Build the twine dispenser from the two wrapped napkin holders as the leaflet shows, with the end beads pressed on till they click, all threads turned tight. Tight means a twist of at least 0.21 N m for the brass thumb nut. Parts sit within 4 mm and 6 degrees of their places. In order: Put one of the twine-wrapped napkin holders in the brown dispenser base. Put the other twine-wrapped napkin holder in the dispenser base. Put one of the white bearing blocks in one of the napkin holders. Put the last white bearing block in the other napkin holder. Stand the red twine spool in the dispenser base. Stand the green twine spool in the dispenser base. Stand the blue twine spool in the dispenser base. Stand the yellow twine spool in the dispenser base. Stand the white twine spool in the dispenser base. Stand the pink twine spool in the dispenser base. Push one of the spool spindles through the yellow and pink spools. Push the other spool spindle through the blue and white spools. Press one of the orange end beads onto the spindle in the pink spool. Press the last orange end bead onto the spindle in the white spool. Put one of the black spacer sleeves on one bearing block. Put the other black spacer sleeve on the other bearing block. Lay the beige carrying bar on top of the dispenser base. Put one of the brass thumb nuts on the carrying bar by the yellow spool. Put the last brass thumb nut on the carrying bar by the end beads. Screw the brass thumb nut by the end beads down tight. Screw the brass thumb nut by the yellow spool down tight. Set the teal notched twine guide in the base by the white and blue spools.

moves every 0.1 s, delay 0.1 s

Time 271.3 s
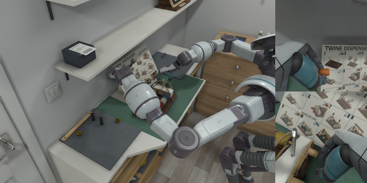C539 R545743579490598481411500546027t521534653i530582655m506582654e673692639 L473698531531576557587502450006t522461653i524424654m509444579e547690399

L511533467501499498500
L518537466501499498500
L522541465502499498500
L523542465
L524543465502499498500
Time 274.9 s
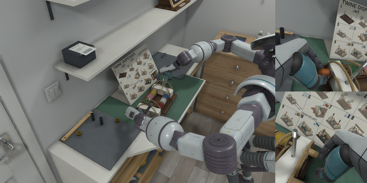C539 R545743578490598481411500546027t521534653i530582655m506582654e672691639 L498744500532569565590499456006t522461653i524424654m509444579e572667370

L502500504
hold
hold
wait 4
Lt502491498
hold
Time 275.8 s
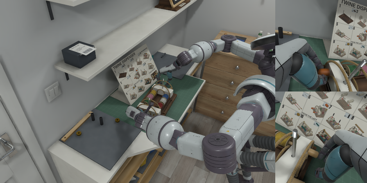C539 R545743578490598481411500546027t521534653i530582655m506582654e672691639 L499744502532569565590499456006t522461653i524424654m509444579e571667371

hold
hold
R500500500500501500500 Lt501495499i501505499
R500500499 Lt500499500i500501500
Lt500501500i500499500
hold
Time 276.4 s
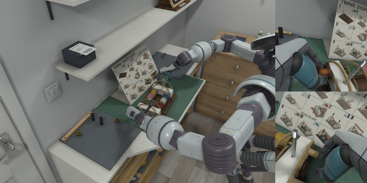C539 R545743578490598481412500547028t521534653i530582655m506582654e672691639 L499744502532569565590499456008t522462653i524423655m509444579e571667371

Lt500501500i500499500
Lt500501500
Lt500502500i499499500
Lt500501500
Li500498500m500500502
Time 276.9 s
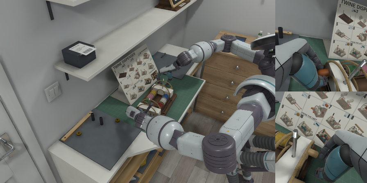C539 R545743578490598481412500547027t521534653i530582655m506582654e672691638 L499744502532569565590499456011t522464653i523421655m509444579e571667371

L500500499i500498500m500502505
L497499493t500501500m500501509
L494499486m500500506
L495499483i500499500m500500503
L500499484m500500503
